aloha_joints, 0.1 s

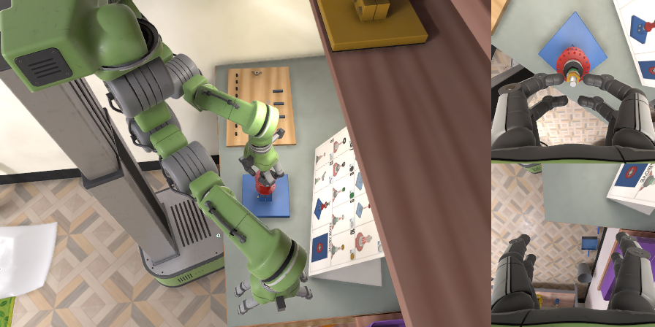R joints 75 -8 92 32 112 157 48, 191 -622 263, 0 0 -100, 98 -18 0, 126, tips 18 -74 147, 18 74 147, -18 74 147, -18 -74 147. L joints -65 21 45 40 50 -135 -132, 308 -287 170, 0 0 -100, 39 -92 0, 25, tips 19 21 131, 18 -20 131, -18 -15 129, -18 15 129. Torso joints 776. Base. Camera 110 -768 1062, 16 51 -85, 92 -38 -5
[-1.131, 0.374, 0.784, 0.696, 0.875, -2.353, -2.303, 0.20, 0.019, 0.021, 0.131, 0.018, -0.020, 0.131, -0.018, -0.015, 0.129, -0.018, 0.015, 0.129, 1.313, -0.144, 1.608, 0.561, 1.956, 2.738, 0.830, 1.00, 0.018, -0.074, 0.147, 0.018, 0.074, 0.147, -0.018, 0.074, 0.147, -0.018, -0.074, 0.147, 0.776, 0.000, 0.000, 0.000]

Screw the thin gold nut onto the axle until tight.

[-1.126, 0.398, 0.820, 0.596, 0.829, -2.277, -1.878, 0.20, 0.019, 0.020, 0.131, 0.018, -0.020, 0.131, -0.018, -0.018, 0.130, -0.018, 0.019, 0.130, 1.313, -0.144, 1.608, 0.561, 1.956, 2.738, 0.830, 1.00, 0.018, -0.074, 0.147, 0.018, 0.074, 0.147, -0.018, 0.074, 0.147, -0.018, -0.074, 0.147, 0.776, 0.000, 0.000, 0.000]
